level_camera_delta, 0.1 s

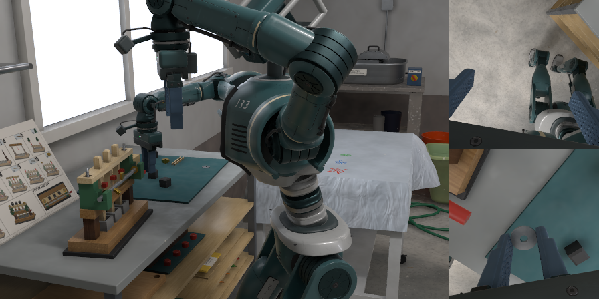R -253 499 1641, -1 100 1, -58 -1 81, 28. L -97 194 962, 0 100 0, -17 0 99, 110. Base. Camera 613, -1 26 97, 100 2 0

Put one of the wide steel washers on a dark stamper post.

R492455478500497500490 L500500500 B500500500
